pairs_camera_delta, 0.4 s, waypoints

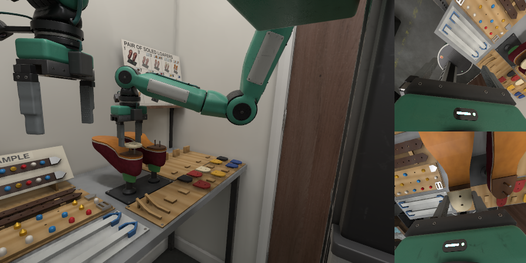R -229 34 659, -5 98 17, 56 -12 82, 56. L -229 -18 338, -4 98 18, 7 -17 98, 110. Base. Camera 353, 5 -98 -18

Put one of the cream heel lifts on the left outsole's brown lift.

R: position x=+0 y=+5 z=+1 grip=-10 | L: position x=+0 y=+0 z=+1 rotation rx=+0.1 ry=+0.4 rz=+0.3 | base forward=+0 left=+0 turn_left=+0.0
